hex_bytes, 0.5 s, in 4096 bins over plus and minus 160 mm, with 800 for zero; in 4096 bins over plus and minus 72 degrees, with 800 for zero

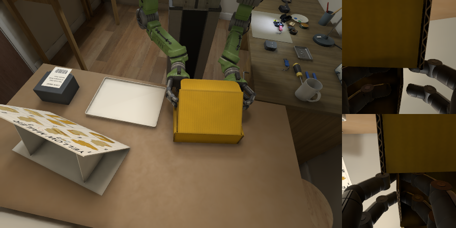R 57 531 420, -2 7 -100, 100 -1 -2, 0, tips 18 -7 146, 18 6 146, -18 7 146, -18 -6 146. L 287 532 403, 0 7 -100, 100 2 0, 20, tips 19 18 130, 18 -18 130, -18 -18 130, -18 18 131. Base. Camera 642, 5 82 56, 100 -6 0

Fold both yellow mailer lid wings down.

7FE8027FB800800800FFF8008008008008008008008008008008008007C397F57F74E8007FBA237FD8AC80D8007588018007577FF8008A2802800800800
